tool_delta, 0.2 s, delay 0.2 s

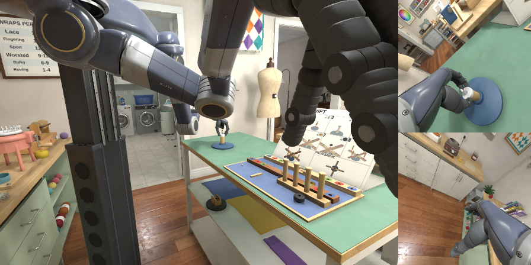R 92 42 109, 2 100 1, 15 0 -99, 96, tips 15 -12 123, 21 106 124, 4 106 125, -13 107 122, -28 104 102. L 140 288 1213, 0 100 2, -95 1 -32, 24, tips 15 -27 124, 23 -67 125, 6 -66 124, -10 -43 56, -22 -42 51. Base. Camera 375, -1 22 98, 100 4 0

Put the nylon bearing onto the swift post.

R500500500 L500500500500500500507t500504500i500496500m500496500r500501500l500500500 B500500500
